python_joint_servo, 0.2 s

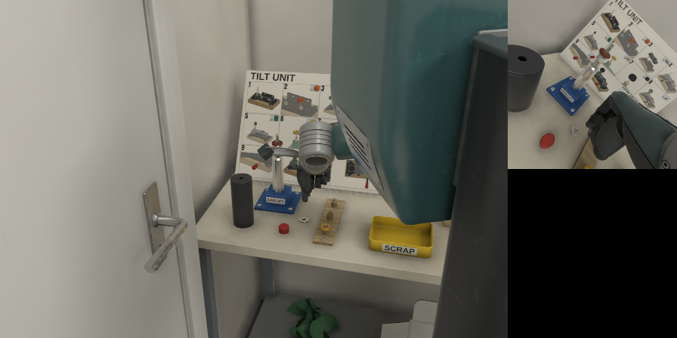R joints 49 16 -83 81 10 -74 88, 573 24 63, 6 -1 -100, 97 -22 6, 0, tips 21 44 81, 17 48 125, 6 44 74, -10 40 66, -22 39 60. Torso joints 841. Base. Camera -420 279 666, 88 -12 -46, -16 -99 -4
arm.servo_j([0.851, 0.287, -1.443, 1.414, 0.177, -1.295, 1.541])
arm.gripper.move(0.000)
arm.move_thumb(0.021, 0.044, 0.081)
arm.move_index(0.017, 0.048, 0.125)
arm.move_middle(0.006, 0.044, 0.074)
arm.move_ring(-0.010, 0.040, 0.066)
arm.move_little(-0.022, 0.039, 0.060)
torso.move(0.841)
base.move(0.000, 0.000, 0.000)

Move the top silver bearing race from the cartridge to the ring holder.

arm.gripper.move(0.011)
arm.move_thumb(0.018, 0.026, 0.118)
arm.move_index(0.014, 0.081, 0.129)
arm.move_ring(-0.010, 0.040, 0.067)
arm.move_little(-0.022, 0.038, 0.060)
